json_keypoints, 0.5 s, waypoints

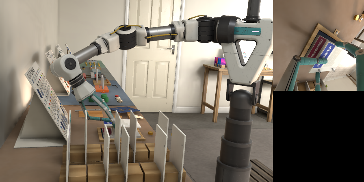R 512 -401 845, -40 39 -83, -60 58 56, 88, tips 0 23 184, 57 30 202, -56 30 202. Base. Camera 1400 330 1222, -82 -54 -19, -56 82 6
{"arm": {"points": [559.2, -448.1, 944.4, 544.0, -432.1, 814.6, 479.4, -369.7, 875.1], "thumb": [0.0, 23.3, 184.1], "index": [57.2, 30.0, 201.9], "middle": [-56.5, 29.6, 202.1]}, "base": [0.0, 0.0, 0.000]}

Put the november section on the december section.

{"arm": {"points": [559.5, -447.8, 921.9, 539.8, -427.6, 796.3, 484.1, -373.7, 848.4], "thumb": [0.0, 23.0, 184.3], "index": [47.2, 28.7, 202.5], "middle": [-46.8, 28.3, 202.6]}}
